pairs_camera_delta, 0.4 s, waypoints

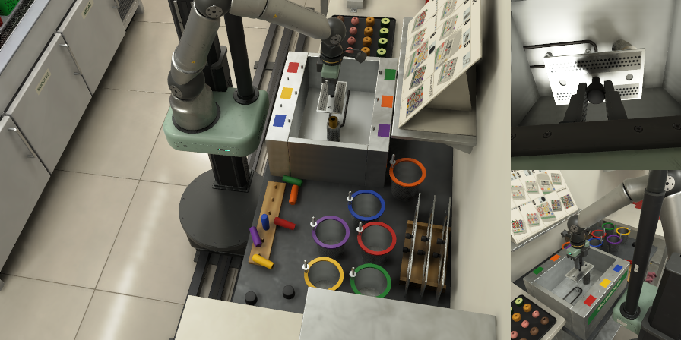R 241 -259 1753, 11 59 80, -22 80 -56, 21. Base. Camera 1501, -11 -59 -80

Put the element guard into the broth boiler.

position x=+33 y=-7 z=+91 rotation rx=+0.2 ry=+0.1 rz=-0.1 grip=-10
